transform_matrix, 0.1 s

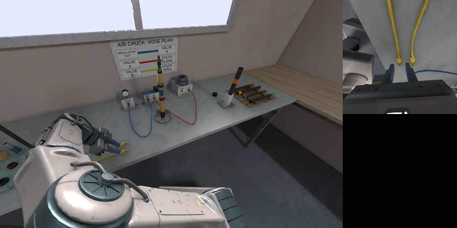R 285 417 49, 17 -41 -90, 92 39 -1, 30. Base. Camera 6 153 540, 73 2 -68, 3 -100 0
matrix: -0.353 0.920 0.169 0.285 0.824 0.391 -0.410 0.417 -0.444 -0.006 -0.896 0.049; gripper: 0.030
base: 0.000 0.000 0.000

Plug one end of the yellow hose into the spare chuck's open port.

matrix: -0.345 0.924 0.165 0.284 0.831 0.383 -0.404 0.415 -0.437 -0.003 -0.900 0.027
